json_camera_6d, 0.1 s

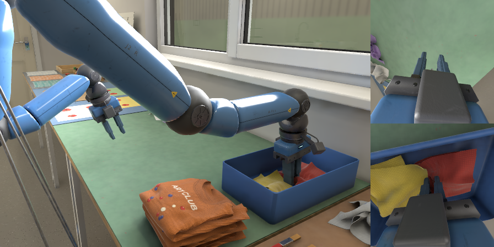R 300 153 831, 11 92 38, 83 -29 47, 14. L -243 32 1047, 29 83 47, -80 48 -37, 30. Base. Camera 1209, 0 -95 -32
{"right": {"position": [0.300, 0.153, 0.831], "rotation": [-0.540, -0.262, 0.800, 0.834, -0.291, 0.468], "gripper": 0.014}, "left": {"position": [-0.243, 0.032, 1.047], "rotation": [0.534, 0.273, -0.800, -0.796, 0.482, -0.367], "gripper": 0.030}, "base": [0.000, 0.000, 0.000]}

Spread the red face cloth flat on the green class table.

{"right": {"position": [0.298, 0.156, 0.831], "rotation": [-0.533, -0.263, 0.804, 0.839, -0.288, 0.461], "gripper": 0.008}, "left": {"position": [-0.243, 0.032, 1.047], "rotation": [0.534, 0.273, -0.800, -0.796, 0.482, -0.367], "gripper": 0.030}, "base": [0.000, 0.000, 0.000]}
